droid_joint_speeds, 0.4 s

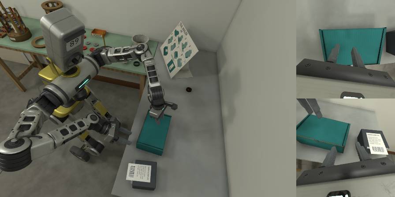R joints 127 43 -132 137 -152 54 84, 461 -110 132, 81 27 -53, 47 -83 30, 56. L joints 112 16 -110 74 -76 75 50, 559 66 130, 23 -2 -97, -8 -100 0, 36. Torso joints 278. Base. Camera 656 -395 907, -23 57 -79, 89 45 7

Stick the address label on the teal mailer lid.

[0.01, 0.87, -0.19, -0.17, 0.09, -0.86, -2.11, 0.49, 0.01, 0.23, 0.08, 0.17, -0.02, -0.07, -0.61, 0.68, 0.000, 0.000, 0.000, 0.000]
